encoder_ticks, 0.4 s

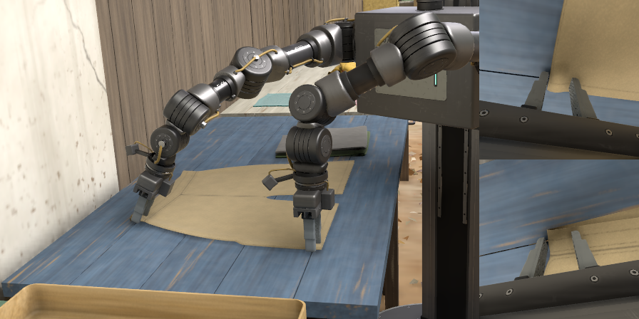R joints 89 1 -132 25 -67 10 -2, 750 -319 18, 25 -38 -89, -83 -56 0, 38. L joints 102 4 -128 74 -57 21 -78, 600 107 14, 0 0 -100, -87 -50 0, 33. Torso joints 640. Base. Camera 1539 1052 580, -60 -75 -27, -76 64 -7
3058,2064,544,2329,1289,2160,2024,38,3204,2095,595,2893,1404,2284,1164,33,640,0,0,2048

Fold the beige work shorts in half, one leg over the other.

3066,2086,567,2375,1287,2127,2036,23,3202,2096,599,2905,1404,2275,1174,21,640,0,0,2048
